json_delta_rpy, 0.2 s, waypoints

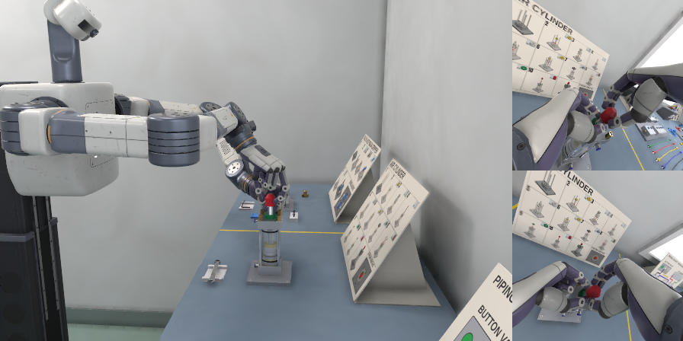R 560 3 211, 0 -1 -100, 96 -29 0, 25, tips 16 26 124, 24 66 126, 7 67 126, -10 43 56, -22 42 51. L 561 12 179, 0 -95 -31, -100 0 0, 2, tips 17 -35 124, 17 -59 125, 7 -45 62, -10 -43 56, -22 -42 51. Base. Camera 644 -1139 517, -10 97 -20, 99 10 -1

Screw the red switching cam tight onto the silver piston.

{"right": {"position": {"x": -0.4, "y": -0.5, "z": 0.2}, "rotation": {"roll": 0.1, "pitch": 0.0, "yaw": 0.0}, "grip": 0.37, "thumb": {"thumb_x": 0.2, "thumb_y": -5.0, "thumb_z": 0.1}, "index": {"index_x": -0.5, "index_y": 6.4, "index_z": 0.1}, "middle": {"middle_x": 0.0, "middle_y": 5.8, "middle_z": 0.2}, "ring": {"ring_x": 0.0, "ring_y": -1.6, "ring_z": 5.7}, "little": {"little_x": 0.5, "little_y": -2.6, "little_z": 4.1}}, "left": {"position": {"x": -0.3, "y": -1.0, "z": 0.2}, "grip": 0.00, "thumb": {"thumb_x": 3.8, "thumb_y": -26.6, "thumb_z": -11.0}, "index": {"index_x": 4.6, "index_y": 26.8, "index_z": -12.7}, "middle": {"middle_x": 0.0, "middle_y": -0.1, "middle_z": 0.0}, "ring": {"ring_x": -0.1, "ring_y": -0.3, "ring_z": 0.0}, "little": {"little_x": 0.4, "little_y": 0.0, "little_z": -0.1}}}
